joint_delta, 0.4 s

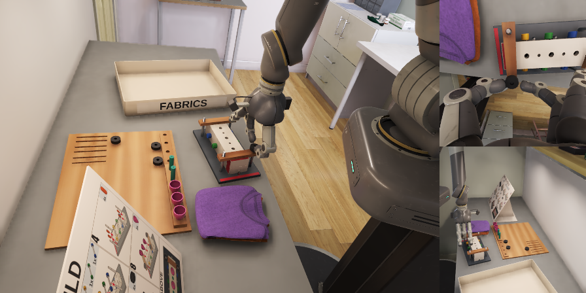R joints -22 25 -41 145 42 26 -7, 354 -91 86, 0 0 -100, 48 -88 0, 27, tips 0 -26 158, 30 121 160, 0 24 160, -30 124 158. Torso joints 773. Camera 367 574 588, 10 -77 -62, -96 -23 14

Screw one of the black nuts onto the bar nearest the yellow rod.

R614467623499376459180501t500500500i500504496m500500500r500500500
